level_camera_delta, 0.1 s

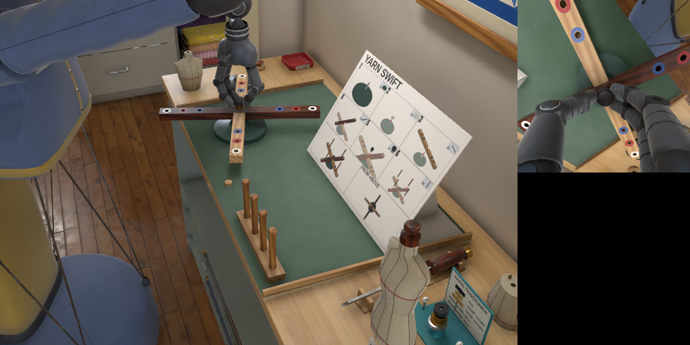R -66 747 1342, -1 100 0, -88 0 48, 20, tips 0 -22 177, 15 20 178, -15 21 178. Camera 862, -1 60 80, 100 2 0

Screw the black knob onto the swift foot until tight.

R500500499500544500485t500511496i500491497m500490497
